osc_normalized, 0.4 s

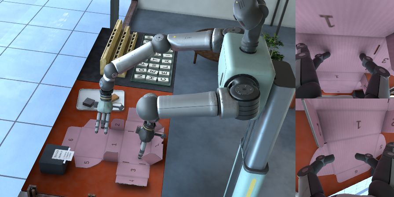R 652 -78 53, -1 36 -93, -5 93 36, 48, tips 0 -34 129, 23 101 130, 0 32 131, -23 101 130. L 442 14 19, 17 2 -99, -1 100 2, 76, tips 0 49 145, 23 -97 134, 0 -45 144, -23 -102 129. Base. Camera 367 1333 1344, 4 -80 -60, -99 -11 8

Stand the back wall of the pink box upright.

[-0.149, -0.008, -0.063, -0.008, -0.025, 0.003, 0.24, 0.000, 0.000, 0.000, 0.000, 0.000, 0.000, 0.000, 0.000, 0.000, 0.000, 0.000, 0.000, -0.005, -0.002, -0.005, 0.016, -0.231, -0.004, -0.44, 0.000, 0.022, -0.002, 0.000, 0.000, 0.000, 0.000, -0.027, 0.009, 0.000, 0.000, 0.000, 0.000, 0.000, 0.000]
